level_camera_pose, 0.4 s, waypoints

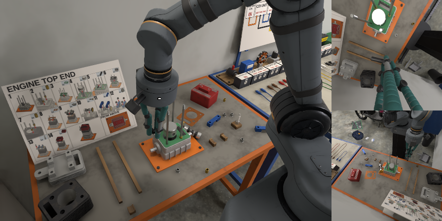R -24 455 443, -5 100 5, 99 4 13, 15. Base. Camera 684, 1 65 76, 100 -2 0
R494614361495600505599504513015 B500500500

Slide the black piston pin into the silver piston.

R511601371497600505600503505000
